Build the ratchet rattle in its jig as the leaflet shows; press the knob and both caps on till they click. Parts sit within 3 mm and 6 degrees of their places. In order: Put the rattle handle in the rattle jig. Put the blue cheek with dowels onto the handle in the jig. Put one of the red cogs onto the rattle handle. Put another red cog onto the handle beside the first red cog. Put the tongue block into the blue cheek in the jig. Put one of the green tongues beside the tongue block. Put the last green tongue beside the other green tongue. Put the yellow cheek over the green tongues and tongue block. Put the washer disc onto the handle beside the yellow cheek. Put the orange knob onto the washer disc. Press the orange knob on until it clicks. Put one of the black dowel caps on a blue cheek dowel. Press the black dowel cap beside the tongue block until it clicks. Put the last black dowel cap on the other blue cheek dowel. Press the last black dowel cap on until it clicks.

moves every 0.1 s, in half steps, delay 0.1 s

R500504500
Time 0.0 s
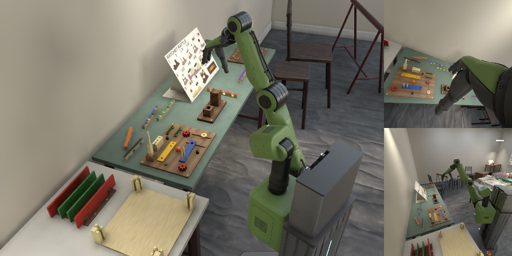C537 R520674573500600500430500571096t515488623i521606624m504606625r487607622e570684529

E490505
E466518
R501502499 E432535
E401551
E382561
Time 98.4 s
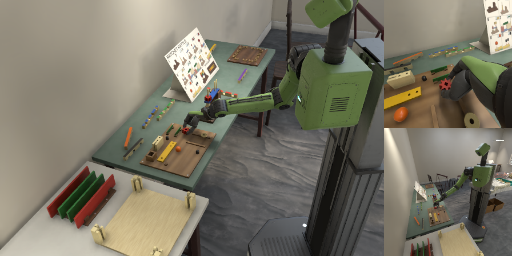C537 R486777605446580472453499588014t515526624i516564625m507544566r490541558e598733601

Rm500501498r500501499
hold
R499502498
B500500498
B500500489
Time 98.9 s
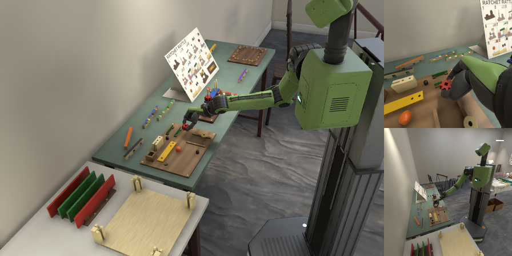C537 R486771605446580474453497588014t515526624i516564625m507545563r490542556e598732603

B500500474
R503502500 B500500464
R504502502 B500500467
B500500482
R497502497
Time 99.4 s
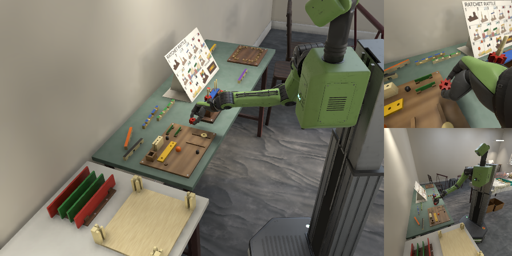C537 R496771617443580479462497592014t515526624i516564625m507545563r490542556e606732605

hold
hold
hold
hold
R500480511500508497500
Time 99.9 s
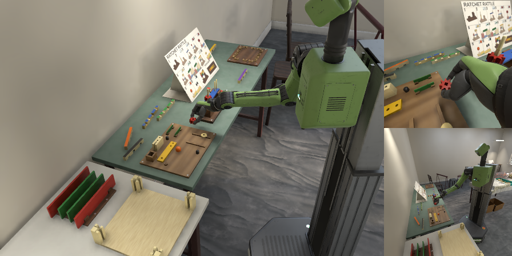C537 R495771617443580479462497592014t515526624i516564625m507545563r490542556e607732605

R498454527502518496500
R503430538503526494500
R510418543503532492500
R518412543504536493500
R523410539504538496500
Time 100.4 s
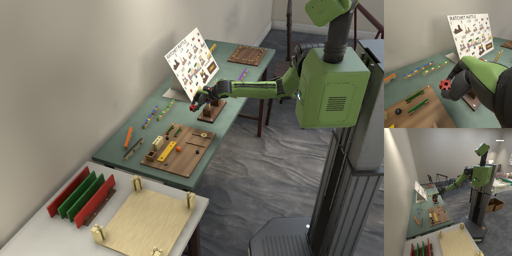C537 R496757625444582490479497598014t515526624i516564625m507545563r490542556e602727611

R530410535504538496500
R536412532506538497500
R543418528504538499500
R549428526504538502500
R544454527501536501500
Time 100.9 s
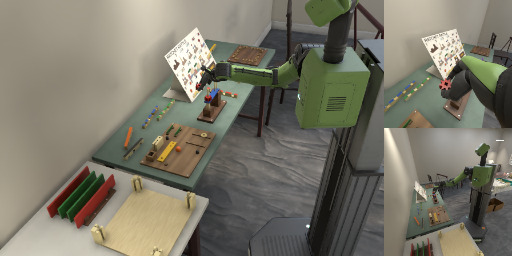C537 R506732636447583514517494598014t515526624i516564625m507545563r490542556e596719619

R539484530500534503500
R531514531497530503500
R524532529497524503500
R516542520497516503500
R508544512497508503500
